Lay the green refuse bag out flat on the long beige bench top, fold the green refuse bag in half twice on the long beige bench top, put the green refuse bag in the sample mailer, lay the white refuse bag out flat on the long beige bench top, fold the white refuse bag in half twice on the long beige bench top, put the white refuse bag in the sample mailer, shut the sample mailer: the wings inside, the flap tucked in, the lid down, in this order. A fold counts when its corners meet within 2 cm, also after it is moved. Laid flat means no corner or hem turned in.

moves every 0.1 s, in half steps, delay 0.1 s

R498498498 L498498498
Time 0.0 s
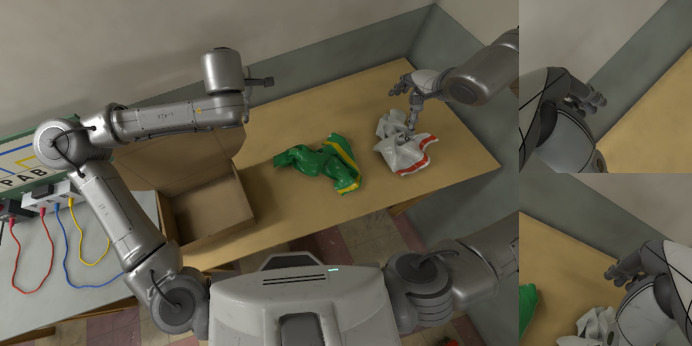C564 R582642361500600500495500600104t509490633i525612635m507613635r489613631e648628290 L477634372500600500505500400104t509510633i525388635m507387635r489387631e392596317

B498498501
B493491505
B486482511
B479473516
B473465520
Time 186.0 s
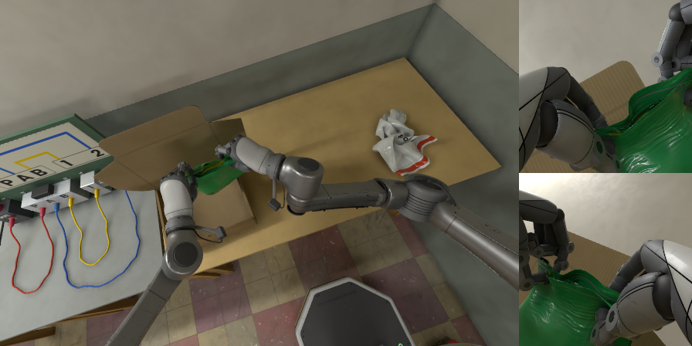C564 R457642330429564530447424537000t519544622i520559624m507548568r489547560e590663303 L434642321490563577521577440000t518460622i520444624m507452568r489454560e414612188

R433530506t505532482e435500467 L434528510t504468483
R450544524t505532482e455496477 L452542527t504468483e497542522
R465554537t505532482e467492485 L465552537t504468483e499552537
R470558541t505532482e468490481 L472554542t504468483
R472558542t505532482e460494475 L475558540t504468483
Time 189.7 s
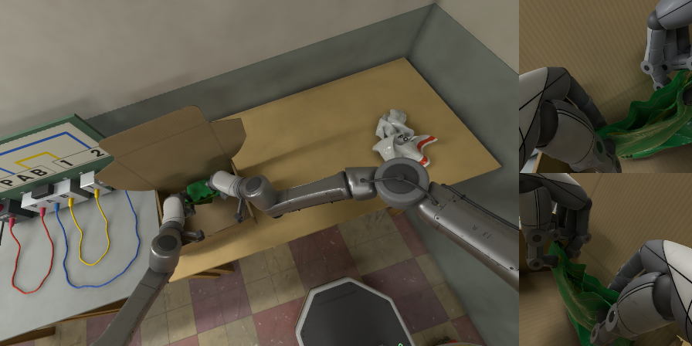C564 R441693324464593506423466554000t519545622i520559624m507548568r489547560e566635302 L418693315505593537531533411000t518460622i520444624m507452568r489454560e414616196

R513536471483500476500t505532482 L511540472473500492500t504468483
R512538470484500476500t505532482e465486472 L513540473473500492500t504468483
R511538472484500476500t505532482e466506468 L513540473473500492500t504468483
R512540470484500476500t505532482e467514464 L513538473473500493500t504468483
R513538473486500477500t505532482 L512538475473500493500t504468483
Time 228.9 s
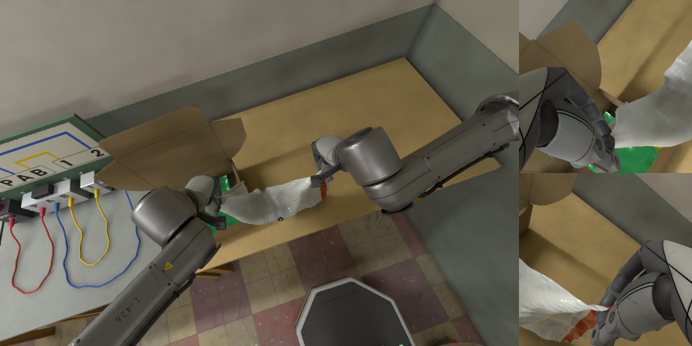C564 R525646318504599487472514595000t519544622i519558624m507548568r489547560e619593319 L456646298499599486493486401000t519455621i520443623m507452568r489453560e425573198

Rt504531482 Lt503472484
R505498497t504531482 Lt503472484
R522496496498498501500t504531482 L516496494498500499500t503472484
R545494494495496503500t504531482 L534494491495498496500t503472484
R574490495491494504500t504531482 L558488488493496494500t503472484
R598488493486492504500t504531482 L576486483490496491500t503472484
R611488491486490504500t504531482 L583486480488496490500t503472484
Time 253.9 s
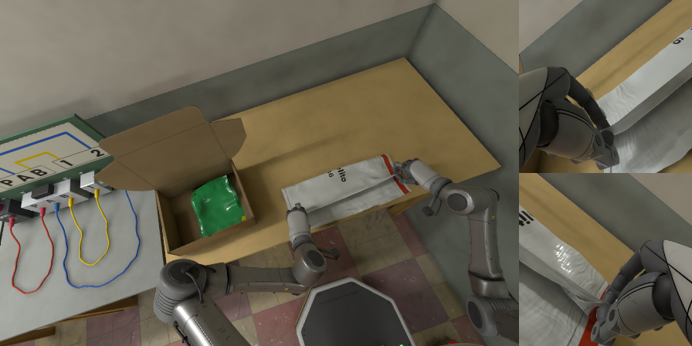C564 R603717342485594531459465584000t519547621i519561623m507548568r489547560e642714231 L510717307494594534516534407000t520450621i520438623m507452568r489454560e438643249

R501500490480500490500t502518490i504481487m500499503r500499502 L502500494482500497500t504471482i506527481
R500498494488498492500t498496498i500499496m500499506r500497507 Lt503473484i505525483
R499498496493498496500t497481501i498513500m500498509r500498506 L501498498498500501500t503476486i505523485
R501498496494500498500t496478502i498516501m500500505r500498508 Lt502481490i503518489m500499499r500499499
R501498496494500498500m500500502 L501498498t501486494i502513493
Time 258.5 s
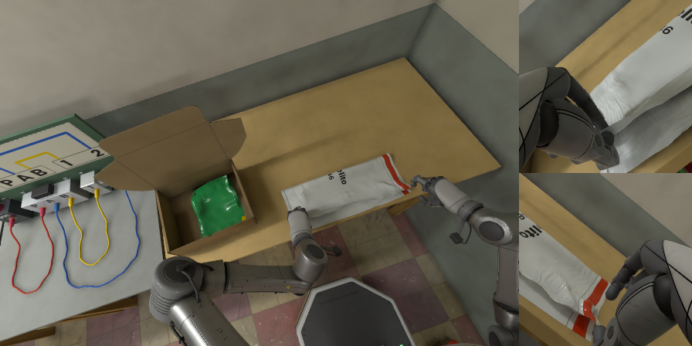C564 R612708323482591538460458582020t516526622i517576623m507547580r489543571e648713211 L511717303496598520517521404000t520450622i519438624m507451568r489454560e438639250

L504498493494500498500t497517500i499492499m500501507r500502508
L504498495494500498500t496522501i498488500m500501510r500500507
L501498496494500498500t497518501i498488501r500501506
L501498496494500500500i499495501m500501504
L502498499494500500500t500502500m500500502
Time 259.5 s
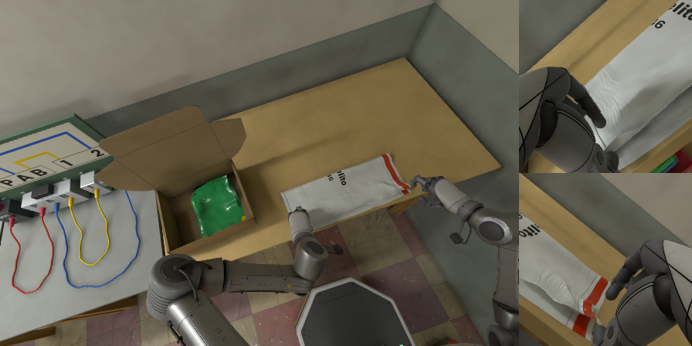C564 R612708323482591538460458582020t516526622i517576623m507547580r489543571e648714211 L512718300498599510518510402018t516473622i517425624m507453580r489457571e438636251

L504500485494500498500
L507500475
L510502465498500499500
L509502461498500499500
L509502461496500499500e501506498
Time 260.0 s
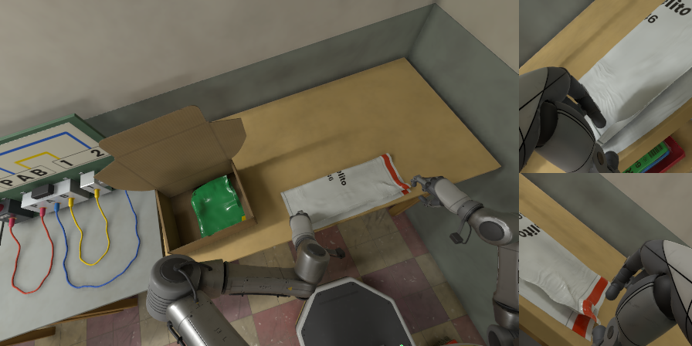C564 R612708323482591538460458582020t516526622i517576623m507547580r489543571e648714211 L514718295499600506518506402018t516473622i517425624m507453580r489457571e437637250

L509502461
L511500464502502501500t500503500i500497500
L508498465510500503500t499507500i499494500
L507492469520500504500t498509501i499492501
L506488473529500506500t499506501e510542493
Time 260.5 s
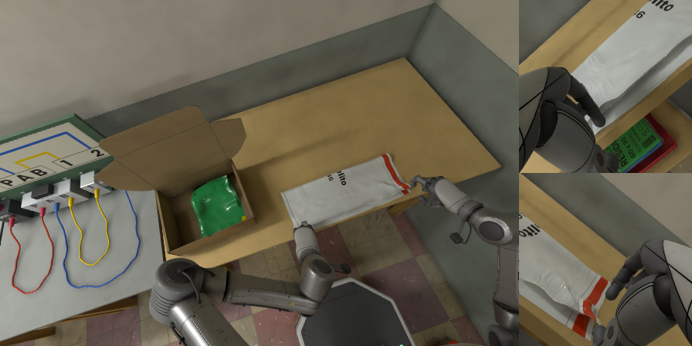C564 R612708323482591538460458582020t516526622i517576623m507547580r489543571e648713211 L516718286499600506517507402020t516475622i517423624m507453580r489457571e438642249

L507488475534500506500i500497500e516546494
L509488478536500506500e516556488
L508492479538500507500e513576468
L506498481540500507500e511586449
L506504481540498507500e512588439
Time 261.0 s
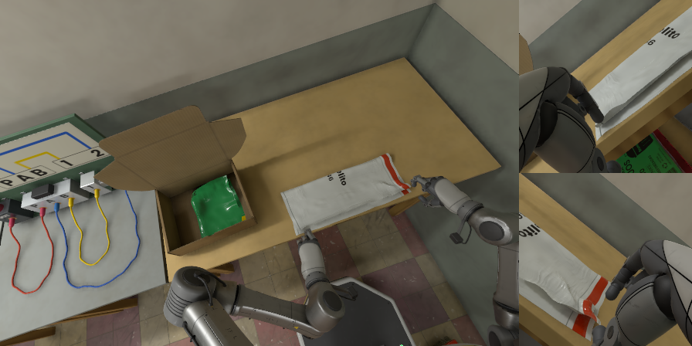C564 R612708323482591538460458582020t516526622i517576623m507547580r489543571e648713211 L518715280494593537516537409031t514482623i516416624m507453580r489457571e441656245

L508508481538498507500e515584436
L508508481538498507500e513576433
L507508483540500507500e514568431
L506510485540500507500e517558436
L506510485538498507500e518550445
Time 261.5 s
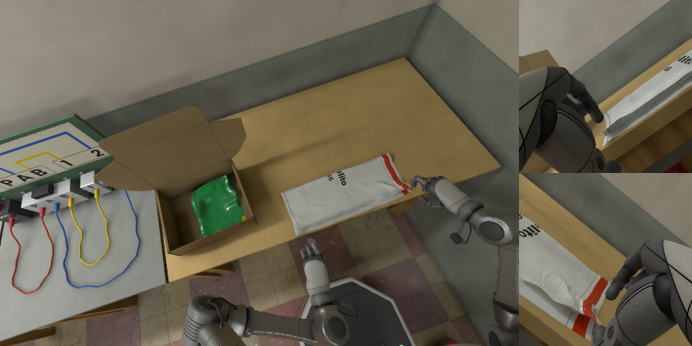C564 R612708323482591538460458582020t516526622i517576623m507547580r489543571e648713211 L519716277488577563514564425031t514482623i516416624m507453580r489457571e444677228

L506508487533498508500e518540453
R501500498 L505508489526500505500e512532458
L502506492518500503500e508522467
hold
hold
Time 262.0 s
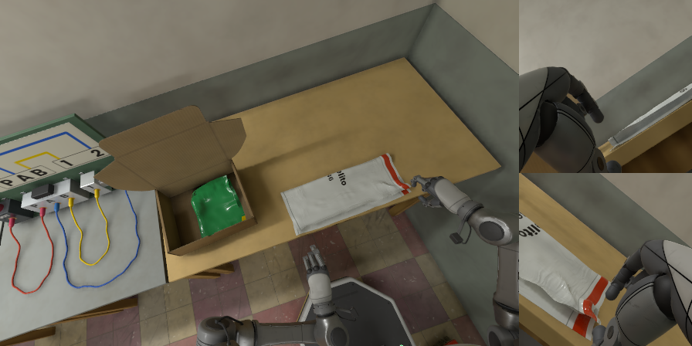C564 R612708323482591538460458582020t516526622i517576623m507547580r489543571e648713211 L520717275483554583510584447031t514482623i516416624m507453580r489457571e448687215

hold
R495500509498502499500 L497490510492500500500t500498499i500502499e491496489
R488502521492504498500 L492480521482500497500t501495499i500505499e483490480
R481502536489504495500 L486470533473498494500
R478502546487506494500 L483466543467498492500i501505500
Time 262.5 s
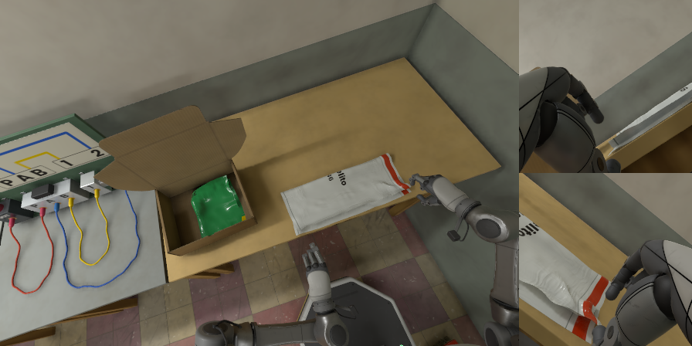C564 R610709325483592536461460583020t516526622i517576623m507547580r489543571e646714214 L519716277484558580511581443028t515480623i516419623m507453580r489457571e447687213

R478504548485506494500 L484464547463500491500
R478504546486506492500 L483466549463500491500e477458537
R480506540486504492500 L483476551462498493500t500498500e479456544
R482506532487502494500 L484488554462500493500t500496499i500505499m500500499e483456545
R484506525489502495500 L483500558462500493500t500499500i499500500m499500500e485454544
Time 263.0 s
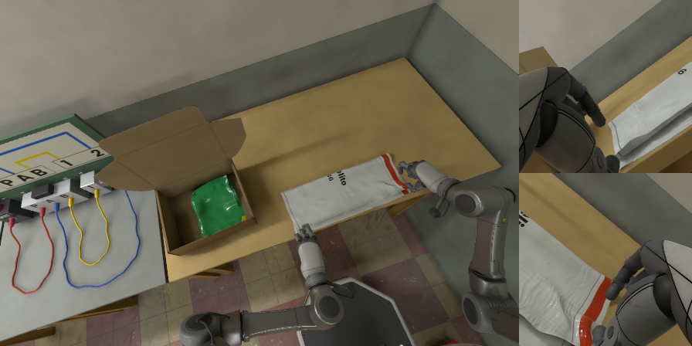C564 R605711336489596525463472589020t516526622i517576623m507547580r489543571e639714233 L515709288488580558517560422023t515477622i517423623m507453580r489457571e440677220

R486508521489500495500 L485508560463500491500t500499500i500499500m499500500e489454545
R487510517491500495500 L483514558465500492500m500500501e492456541
R490514514493500496500 L485518550469500493500e495462538
R494520507494500498500 L490522533476500495500
R499524502 L494528515484500497500
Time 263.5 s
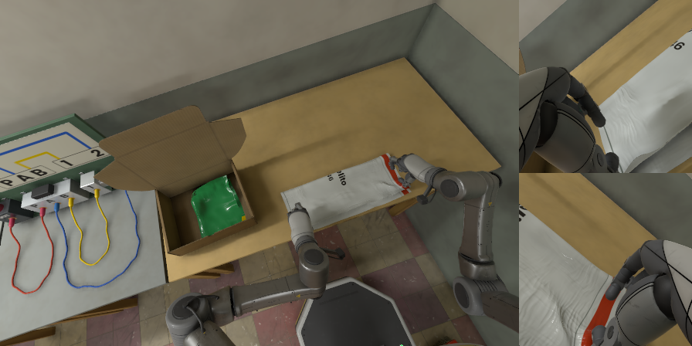C564 R601714343494599514463484591020t516526622i517576623m507547580r489543571e636713243 L511713304495597525520526405020t516475622i517424623m506453580r489457571e438666231

R508522494 L496526499492500498500
R512516487500500500500 L499520489496500499500
R516508482 L498512485
R518502480 L498506485
R520500481 L498502485
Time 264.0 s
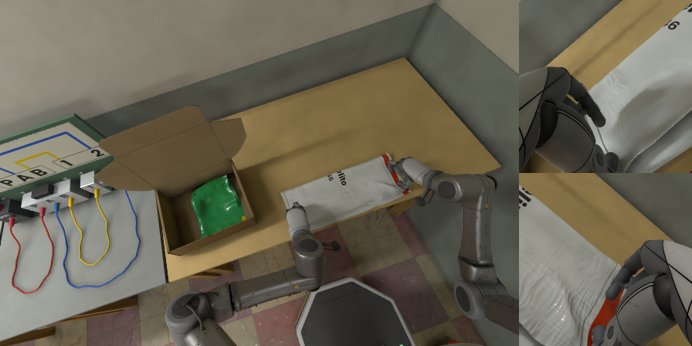C564 R603719341495599513463486592020t516526622i517576623m507547580r489543571e637714240 L510719304496598517520517404020t516474622i517424623m507453581r489457571e438666231

R520502481 L500502485
R515502486 L500502487
R510500488e512500493 L500502492
R507500492t500499500 L500500494
R504498493 L499498496
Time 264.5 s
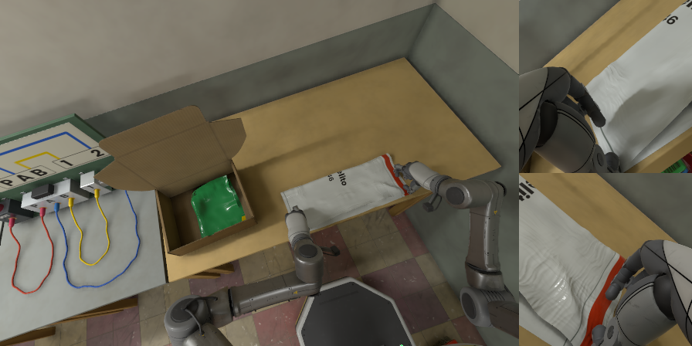C564 R607720337495599513463486592020t516526622i517576623m507547580r489543571e640714235 L509720301496598517520517404020t516474622i517424623m507453581r489457571e437667229

R504488495 L499486496502500501500t500501500
R504474495 L502474494504500501500e496488505
R504464495 L506464487510500501500e496492501
R505462491502500501500 L509462478516500503500e498504491
R509468484504500501500 L513470464525500507500e506524481
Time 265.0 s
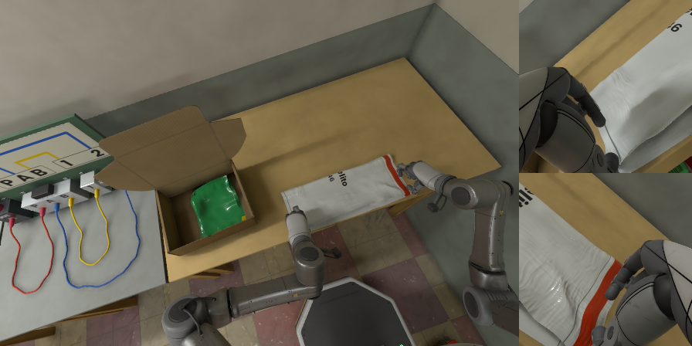C564 R608716336495599513463486592021t516525622i517576623m507547580r489543571e641714236 L510715300496598521520521404020t516475622i517424623m507453581r489457571e436665229

R514474479506500502500 L518480451533500508500e514536473
R516482475506500502500 L525486445536500506500
R515486477505500504500 L525490445535500508500
R513488483505500504500 L520492452531500507500
R510492486 L517494463524500505500
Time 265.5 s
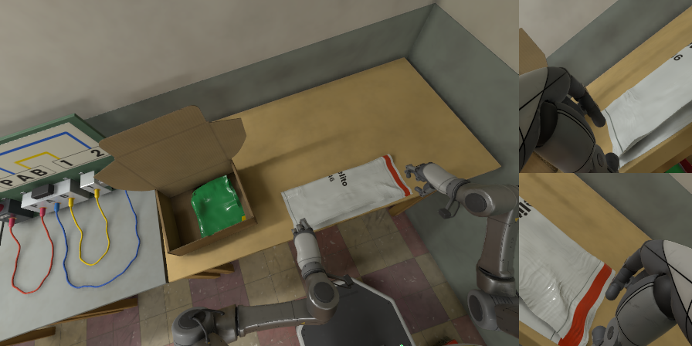C564 R611709331493598518463481591021t515525622i517576623m507547580r489543571e643714233 L514709289490588547518548414020t516475622i517424623m507453581r489457571e439675221

R505494491502500501500 L510498480512500501500
L502502492504500501500
L500500500
Le500496508
hold
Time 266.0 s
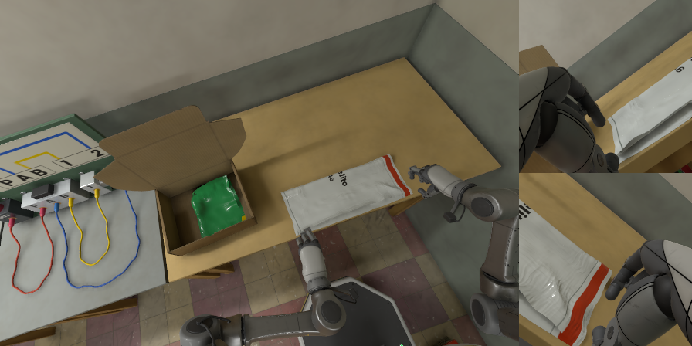C564 R612708330492598519463479591021t515525622i517576623m507547580r489543571e644714231 L516709285488582556517557420020t516475622i517424623m507453581r489457571e441679217

hold
R485496500498492499500t500502500i500499500 L503506488508500502500t500502500i500498500
R468494503499482498500t500503500i500498500 L508514481518500503500t499506500i499494500
R450492506499474498500t500509498i501492498m500500497r500500498 L512522474526500505500t499507501i499493501
R438490507497468497500t500502500i500499500m500499500r500500501 L515528469531502507500e520528481
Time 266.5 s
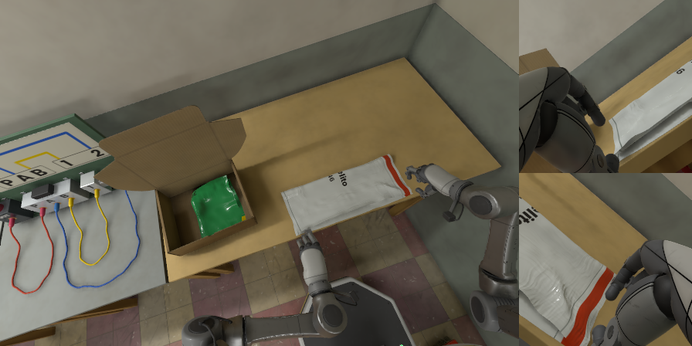C564 R609708330492598518457480588019t516527622i517575623m507547580r489543571e644714233 L517710283487578561516562424024t515477622i517421623m507453581r489457571e442681216

R431488509497464497500t500498500i500502501r500500501 L516530465536502506500e523530484
R428486510497462497500t499496501 L516530467536502506500
R429488508495462496500 L514522475527502506500
R427488508495462496500 L510516480517502505500e515520477
R429488508496462499500 L505508491508500502500e507514475
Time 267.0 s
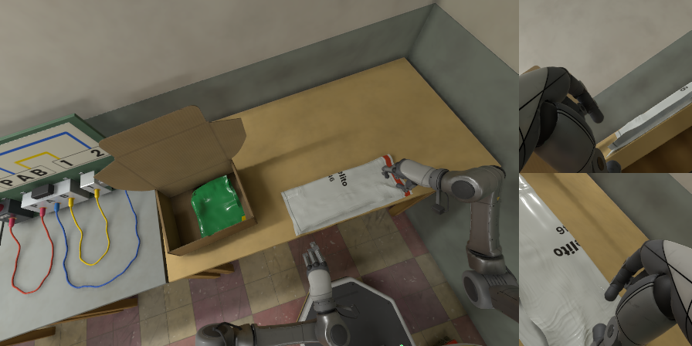C564 R591706332491599512431485571017t516527622i518574624m507546580r489543571e642711249 L521716276484556581511583445031t514482623i516416624m507453581r489457571e448689211

R427488508496462499500 Le504508478
R425490507497462497500 L501498498
R421494508497462497500
R415500506499464498500
R409506505499464496500
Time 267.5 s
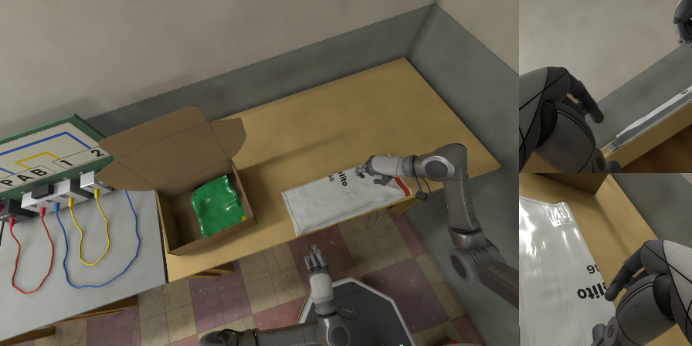C564 R571704335491599505410490542017t516527622i518574624m507546580r489543571e635705266 L521717275483553583510585448031t514482623i516416624m507453581r489457571e449691207

R405510504499462496500e471464564
R401512504499462496500e468460566
R403512505501464496500e452460557
R401512502501464496500e448452558
R403512503499464496500e452442563
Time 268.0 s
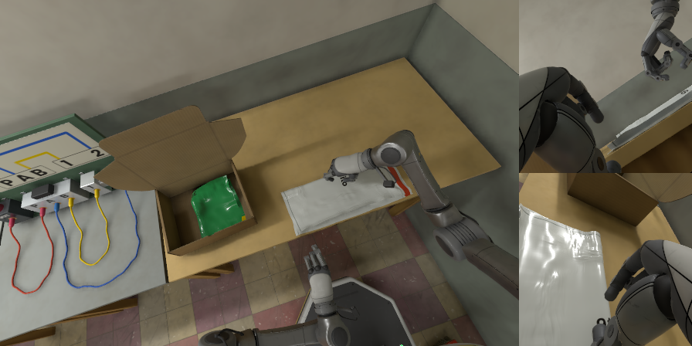C564 R545707336495600501401495509017t516527622i518575624m507546580r489543571e624696282 L521717275483553583510585448031t514482623i516416624m507453581r489457571e449691207

R409512505499466498500e449440560
R424510503501470498500e452446549
R444506500501478498500e463456535
R471500500e478476519
R492498500501498502500e493492504
